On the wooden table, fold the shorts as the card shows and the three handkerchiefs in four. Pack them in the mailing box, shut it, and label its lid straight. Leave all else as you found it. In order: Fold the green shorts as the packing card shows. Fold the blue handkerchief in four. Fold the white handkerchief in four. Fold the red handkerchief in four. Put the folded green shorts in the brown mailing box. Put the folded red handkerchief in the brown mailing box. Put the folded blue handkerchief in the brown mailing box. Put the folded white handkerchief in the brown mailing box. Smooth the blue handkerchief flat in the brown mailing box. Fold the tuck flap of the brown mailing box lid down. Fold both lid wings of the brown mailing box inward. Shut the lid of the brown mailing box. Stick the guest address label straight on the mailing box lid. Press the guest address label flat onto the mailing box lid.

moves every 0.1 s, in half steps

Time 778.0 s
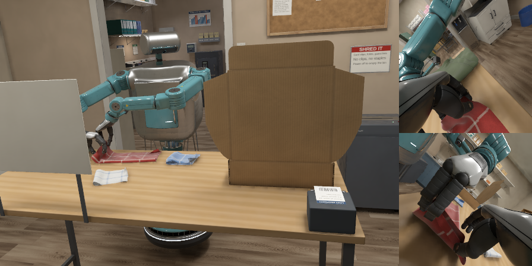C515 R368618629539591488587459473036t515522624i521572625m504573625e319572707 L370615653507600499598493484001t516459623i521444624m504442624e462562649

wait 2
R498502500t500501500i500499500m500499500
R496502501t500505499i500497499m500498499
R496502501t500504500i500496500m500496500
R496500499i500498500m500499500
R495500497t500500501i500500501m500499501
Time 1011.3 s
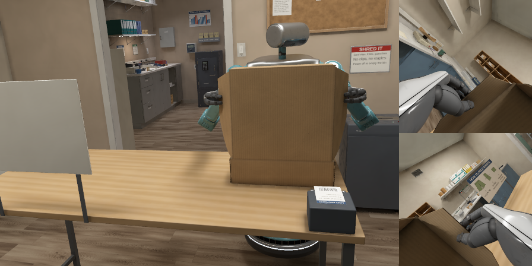C515 R512552559536500407407501464000t518541625i528552625m505553625e500596667 L616552533425500434434500575000t518459624i527447625m505446624e678595623

Li493518491
Ri492484492
hold
hold
R500500502t505528486i502484492
hold
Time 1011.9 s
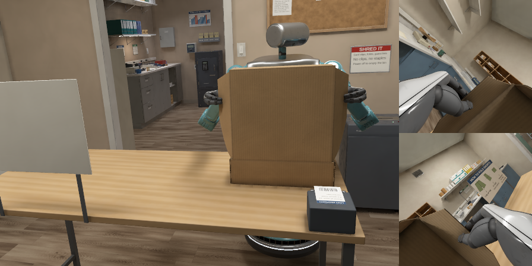C515 R512551559536500407407500464000t514542624i516553625m505554625e500596667 L616551533425500434434500575000t514458623i520446625m504445624e678595623

hold
R511500502500506500500e507502495 L491502508500494500500
R521500507500514500500 L482502515500488500500
R530500507500518500500 L475502520500484500500
R533500505500522500500 L473502521500480500500
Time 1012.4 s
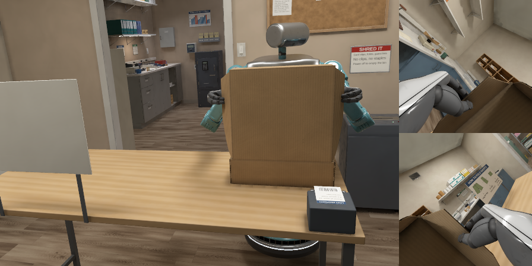C515 R515551560528500404404500472000t514542624i517554624m505554625e505598665 L614551535430500429429500570000t514458623i520446625m504445624e673597623

R537500502500524500500 L469502519502474500500e439510498
R538500500500526500500 L466502518502472500500
R538500498500526498500e545494466 L466504518500474500500
R536502498500524498500e527484467 L466504518500478500500e448496494
R533502501500520500500e520486474 L470504517500482500500e466490491
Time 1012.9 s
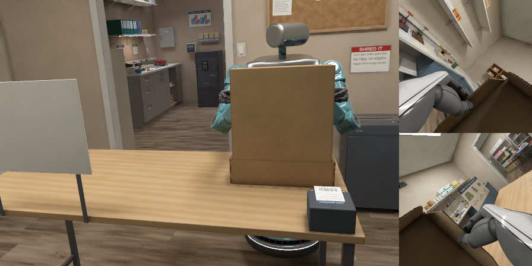C515 R522552561505500400400500495000t515542624i517554624m505554625e517598657 L607551539449500414414500551000t515458624i520446625m504445624e657599622

R529504505500514500500e515490481 L479506518500486500500e477492494
R525506514500508500500e503494493 L486510525502492500500e488500502
R520510521500502500500e496502503 L493512530502496500500
R518514525t505528487i503483493m500488495e498510512 L497516533
R517516530e499516516 L500518535
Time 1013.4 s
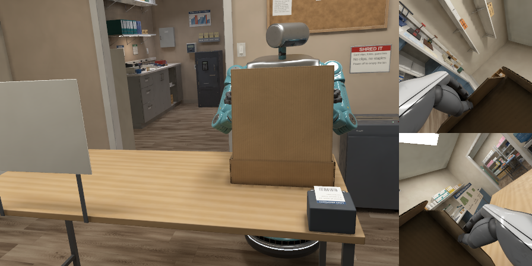C515 R526553564495499400400500505000t514542624i517554624m505555625e518598656 L606553545457499410410500543000t514458623i520445625m504444624e654599623

R515516530e499516518 L502520534
R515516530 L502522534
R517520532t502528486i496484493m500488493e508524525 L502526536
R517522532e510526527 L502528536t505475488
R513514518e507516517 L500522524
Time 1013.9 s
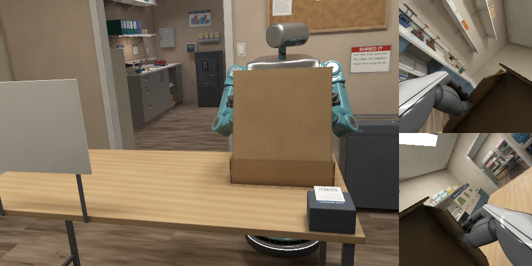C515 R529559574496499400400500504000t516542624i521555625m504555626e519604663 L608558554457499410410500543000t514458623i520445625m504444625e658604628

R507508505e501504506
hold
hold
R510514513 L497518517
R515526528 L501530532
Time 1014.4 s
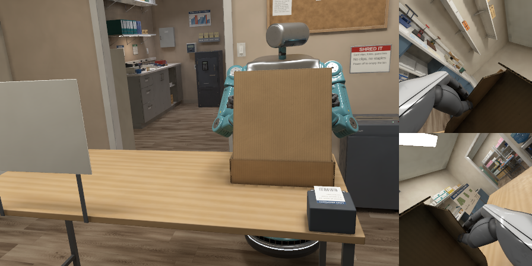C515 R529560576496499400400499504000t516542624i520555625m504555626e519606665 L609560556457499409409500543000t514458623i520445625m504444624e659606630

R516534534t503527487m501487493 L502536538
R513534530 L502538534
R513536528504498499500e495514531 L501538532e523516527
R512538526e495514531 L501540530e524514524
R512540524e495516533 L501542528
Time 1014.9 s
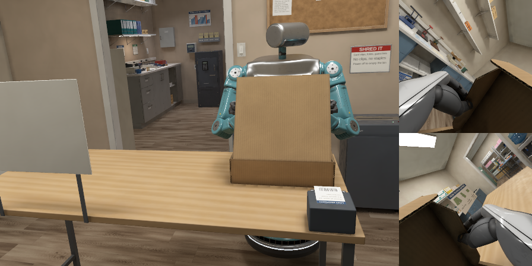C515 R531567584495499400400500505000t515542624i520555625m503555626e518610674 L611567564457499409409500543000t515458623i520445625m504445624e664611637

R512542522e495516533 L501544528
R511540518e495512531 L500542524
R509538515 L497538521
R508538513 L497538517
R508536511 L496536515
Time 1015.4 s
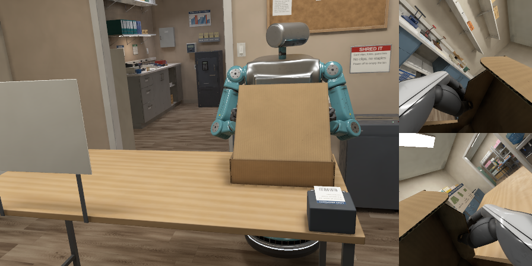C515 R533577591495499400400500505000t515542624i520555625m503555626e517614682 L612577571457499410409500543000t515458623i520445625m504445624e669614644

R507526505 L497526509i500521491m500505498
hold
L494506499
Rt502527488m502487493
hold
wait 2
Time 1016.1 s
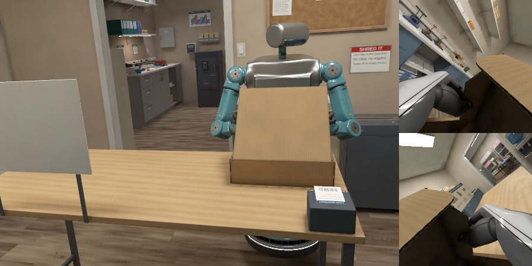C515 R534580592495499400400500505000t515542624i520555625m503554626e517615684 L613580573457499410410500543000t515458624i520445626m504445624e670615646

R504520501 L495518505
R505532505 L497532509
R503536508 L500536510i499522490
R501534508502496500500 L501532508e520502511
R495532507502492500500 L507530505502506498500
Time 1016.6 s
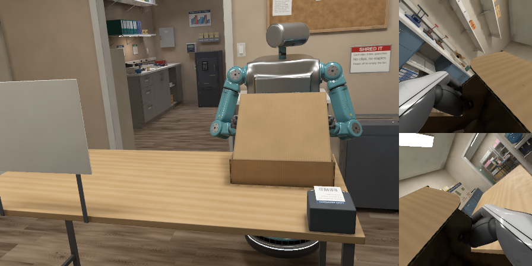C515 R534586595496498400400499504000t515542625i520555625m503554626e516616688 L614587575457499410410500543000t517459624i523445626m504446624e673616650

R491528506504490499500e469494523 L511524502502510498500
R492520503 L506514501i496520490
hold
Rm502486492
hold
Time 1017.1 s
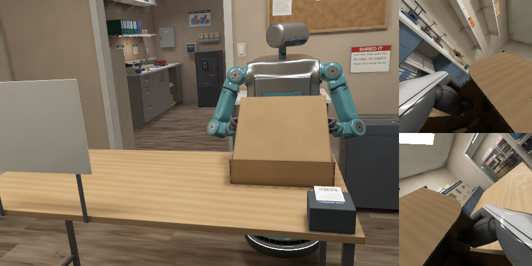C515 R532589596499499400400500501000t515542625i520554625m507555626e512615692 L615589575454499411411500546000t516459624i521446625m504446624e678615651

hold
L500502498t501487495i499510496m500502499
Rt502528487i499486494m496486492 L502502498t501500500i501500500m500501500
L502502498t500501500i500499500m500499500
Lt500501500i500498500m500498500
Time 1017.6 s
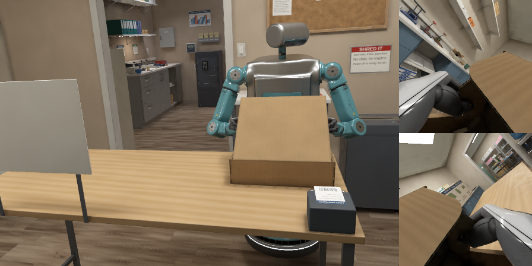C515 R532589596499499400400500501000t515541625i521553625m506554625e512615692 L616589575454500411411500546001t516461624i521444626m504444625e678615651

Lt500501500i500498500m500497500
Lt500502500i500498500m500497500
Lt500509500i500492500m500491500
Lt500511500i500489499m500488500
Rt504528487 Li499489499m501488500
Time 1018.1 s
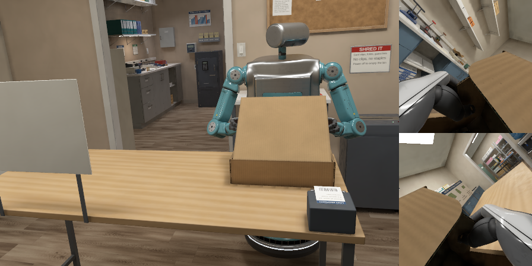C515 R532589596499499400400500501000t515541625i521553625m506554625e512615692 L615589575453500412412500547020t516469624i521434625m504433625e678615651

L500500498i500495499m500496500
Li500501500m500502500
hold
hold
hold
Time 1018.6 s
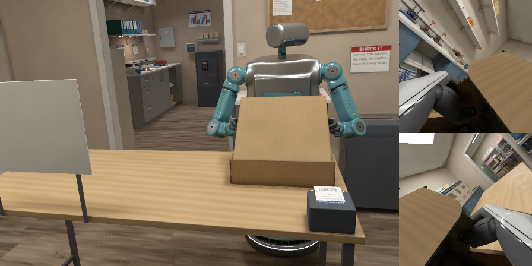C515 R532589596499499400400500501000t515541625i521553625m506554625e512615692 L615589575453500412412500547024t516472624i521434625m504433625e678615651

L505500515500506500500t500501500
L509500531500512500500t500502500i500499500m500499500
L512502538500514500500
Rt505528486m499485491 L512502538500514500500e550486518
L512502537500516500500
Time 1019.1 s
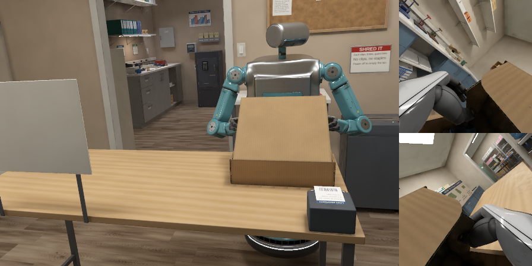C515 R532589596499499400400500501000t515541625i521553625m505554625e512615692 L618589584444500417417500556026t515474624i521433625m504432625e687613655

L512502535500518500500
Rm501487492 L512504535500520500500
L513504532500518500500
L521502517500512500500
Rt505528487m498485491 L529500501500508500500
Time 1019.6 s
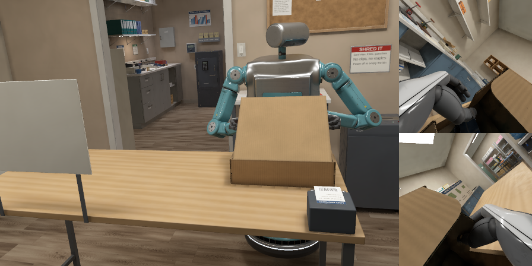C515 R532589596499499400400500501000t516541625i521553625m508554625e512615692 L622590591433500426426500567027t515474624i521433625m504432625e701607660

L531500493500506500500e539476518
L533500491500504500500e533482529
Rm502488494 L533500493500504500500e531482529
L533500493500504500500e531480527
L531500493500504500500e529480528
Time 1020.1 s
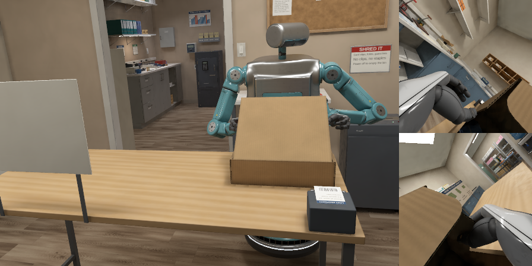C515 R532589596499500400400499501000t516541625i521553625m506554624e512615692 L630590589429500429429500571027t515474624i521433625m504432625e711601666

Ri499487494m500487492 L529500493500504500500e524480524
L519500495e515486516
Rt504529486m498486492
Rm497485491
L500500500
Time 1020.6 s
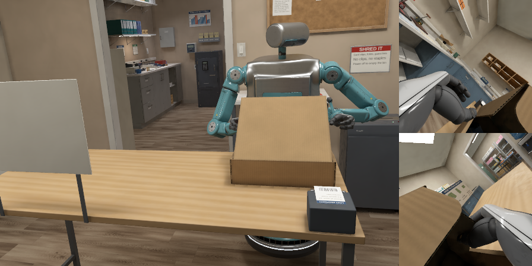C515 R532589596499500400400500501000t516541625i520553624m506553624e512615692 L633590589428500430430500572027t515474624i521433625m504432625e714598669

hold
Rm500488494
hold
Rm502490495 L506492489t500501500i500499500m500499500e502498500
L517472467500502500500e507492495
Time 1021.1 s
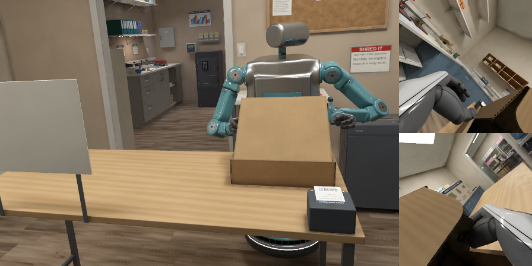C515 R532589596499500400400499501000t516541625i520553624m502554624e512615692 L634589587428501430430500572027t515474624i521432625m504432625e714598669

L526456451500504500500i500498500m500498500e510488488
L529450445500506500500t500501500e512486484
Rt504529486m502488494 L520448446501508496500t500502500i500498500m500498500e511480470
L498440452508512487500e511466441
L481434457513516478500t500503500i500498500m500498500e515448418
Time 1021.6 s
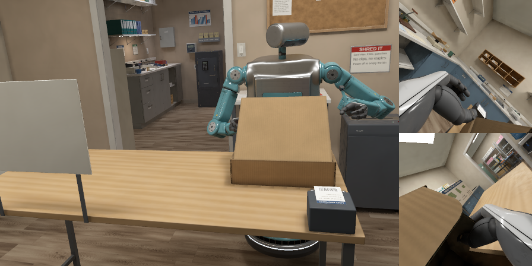C515 R532589596500500400400499500000t516541625i520553625m505554624e512615692 L637574573423508437437501578032t515476624i521430625m504430625e717592661

Rm500487493 L475432460514518473500
L475434461514518473500t500503500i500497500m500498500
L477436461516518475500
L477434459516518475500t500503500i500497500m500497500
L475434458516518473500
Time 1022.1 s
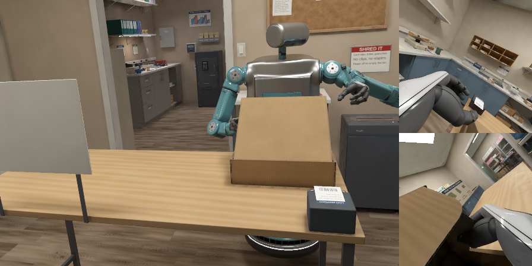C515 R532589596499500400400499501000t516541625i520553624m505554624e512615692 L631558563419534453451504587038t515480624i521426625m504427625e718575639

L471440470512520474500t500503500i500497500m500497500
L465454496507520470500
L460466513503518469500t500503500i500497500m500497500
L458472517501516469500
L458474517501516469500t500504500i500497500m500497500
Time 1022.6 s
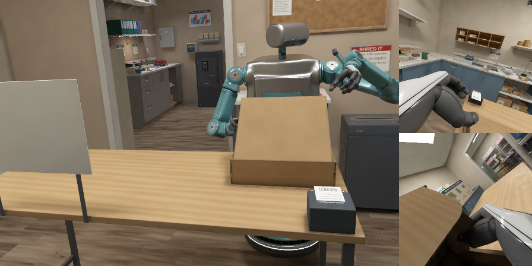C515 R532589596499500400400499501000t516541625i520553624m505553624e512615692 L621548564425558468468510594046t515483624i521423625m504423625e707566623

L459474519501516467500
L457472519503516467500t500504500i500497500m500497500
L456472517503516469500
L456472517501516469500t500503500i500497500m500496500
L456474517501516469500
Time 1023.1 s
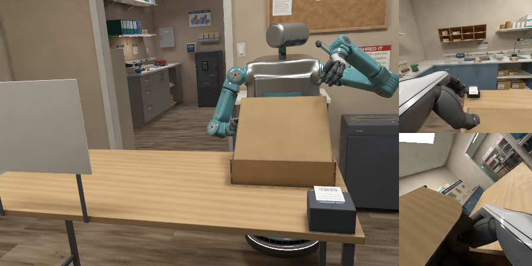C515 R532589596499500400400499501000t516541625i520553624m505553624e512615692 L611542569440577478484515598053t515487624i521419625m504419625e693556611

L456474517501516469500t500503500i500496500m500496500
L456474517501516469500
Rt502529486 L460484525503516467500t500503500i500497500m500497500e448446482
L464506538505516469500e462450490
L469522546507514468500t500503500i500498500m500498500e479448497
